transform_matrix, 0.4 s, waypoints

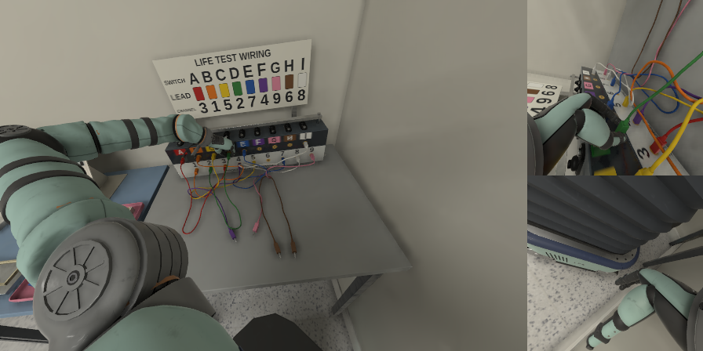R 57 -299 383, -21 -43 -88, 50 72 -47, 81, tips 13 -10 103, 18 89 104, 3 90 105. L 436 540 957, 29 32 -90, -74 67 0, 3, tips 8 -27 104, 15 -49 105, 6 -38 53. Base. Head 41 37. Camera 138 59 1347, 51 52 -69, 65 -76 -10
right matrix: -0.839 0.502 -0.211 0.057 0.541 0.724 -0.427 -0.299 -0.061 -0.473 -0.879 0.383; gripper: 0.081; thumb: 0.013 -0.010 0.103; index: 0.018 0.089 0.104; middle: 0.003 0.090 0.105
left matrix: -0.608 -0.739 0.289 0.436 -0.667 0.674 0.318 0.540 -0.430 0.001 -0.903 0.957; gripper: 0.003; thumb: 0.008 -0.027 0.104; index: 0.015 -0.049 0.105; middle: 0.006 -0.038 0.053
base: 0.000 0.000 0.000
head: 0.712 0.640

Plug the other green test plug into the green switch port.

right matrix: -0.839 0.502 -0.211 0.057 0.541 0.725 -0.427 -0.299 -0.062 -0.472 -0.879 0.383
left matrix: -0.645 -0.702 0.302 0.432 -0.636 0.712 0.298 0.537 -0.424 0.000 -0.906 0.956; gripper: 0.013; thumb: 0.012 -0.021 0.104; index: 0.013 -0.057 0.105; middle: 0.006 -0.037 0.059
